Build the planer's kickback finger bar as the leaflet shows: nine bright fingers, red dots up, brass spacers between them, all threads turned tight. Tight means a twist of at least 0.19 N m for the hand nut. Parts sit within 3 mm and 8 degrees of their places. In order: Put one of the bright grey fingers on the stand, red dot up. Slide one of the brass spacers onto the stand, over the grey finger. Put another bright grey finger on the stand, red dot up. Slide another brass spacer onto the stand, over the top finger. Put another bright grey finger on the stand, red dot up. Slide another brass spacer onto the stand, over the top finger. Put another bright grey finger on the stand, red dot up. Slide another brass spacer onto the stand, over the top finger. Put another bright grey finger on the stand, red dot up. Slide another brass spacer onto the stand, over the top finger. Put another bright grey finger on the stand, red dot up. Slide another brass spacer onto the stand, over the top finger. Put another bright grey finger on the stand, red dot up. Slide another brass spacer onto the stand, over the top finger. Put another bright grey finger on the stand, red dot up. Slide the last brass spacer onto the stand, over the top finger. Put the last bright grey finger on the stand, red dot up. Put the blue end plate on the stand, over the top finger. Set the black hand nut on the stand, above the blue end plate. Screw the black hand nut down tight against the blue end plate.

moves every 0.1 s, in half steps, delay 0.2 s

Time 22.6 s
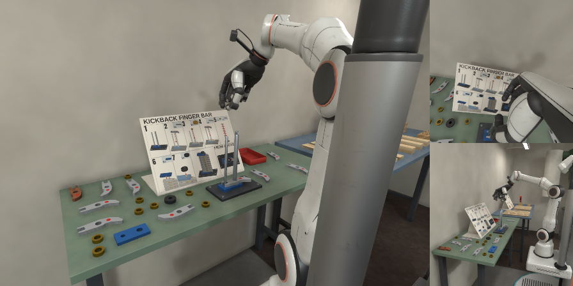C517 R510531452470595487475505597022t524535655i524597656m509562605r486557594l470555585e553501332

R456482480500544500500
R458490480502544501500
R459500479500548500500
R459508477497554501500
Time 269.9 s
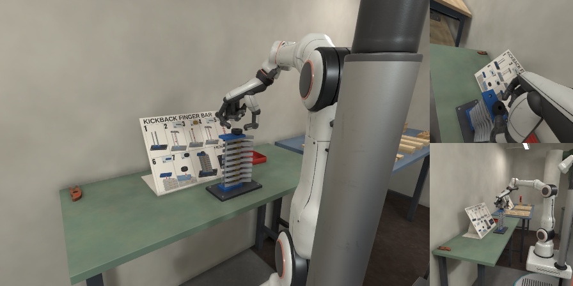C517 R524552456500600501406500535027t523532654i524600656m509562605r486557594l469556585e552500346

hold
hold
Rt501505500i500497500
Rt501507500i500495500
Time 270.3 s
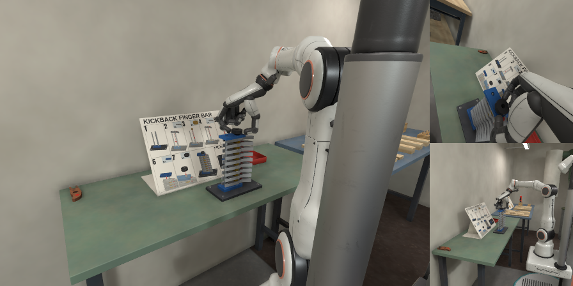C517 R524554456500600500406500535027t523532654i524600656m509562605r486557594l469556585e552500346

Ri500495500
Rt500499500i500499500
Rt500505498i501494497m500500498r500500498l501500498
Rt501512496i502487495m500499495r500500496l501501496
Rt502518494i503483493r500500496
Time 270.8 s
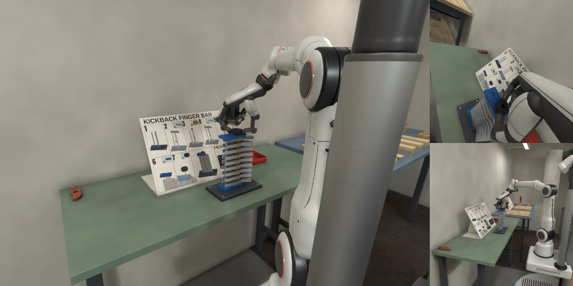C517 R524554456500600500406500535021t524536654i524597657m509562605r486557594l469556585e552500346

R500498500500512500500m500500495r500500496l501501496
R502498501500526500500t502518494i503483493m500500495r500500496l501501497
R503498499500540500500m500500496r500500496l500501497
R503498499500550500500m500500496r500501496l500501497
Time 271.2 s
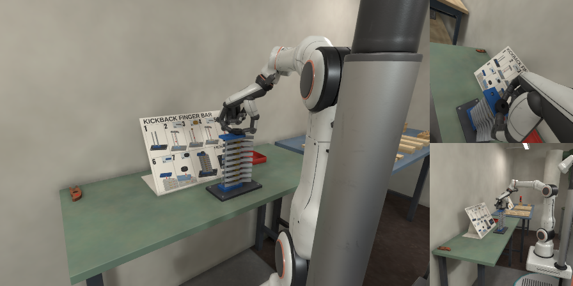C517 R524555456500600500409500541018t524539654i524594655m509561599r486557588l470557580e552500345

R503498499502558501500m500500496r500501496l500501497
R501498498502558501500m500500496r499501496l500501497
R501498498502556501500m500501496r499501497l500501497
R501498498503552499500
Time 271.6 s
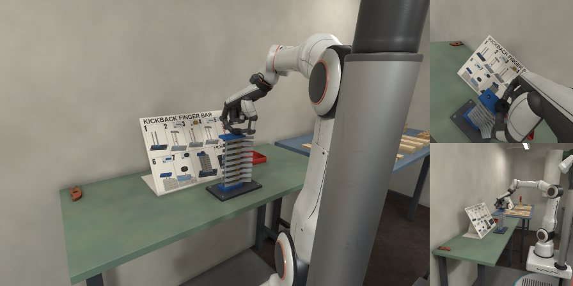C517 R524555455500600499431501572017t524539654i524594655m509561593r486558583l470559575e552500335

R500498500503550499500m500502498r500502498l500500498
R500498500502550501500
R501498498500548500500
R501500498501548498500
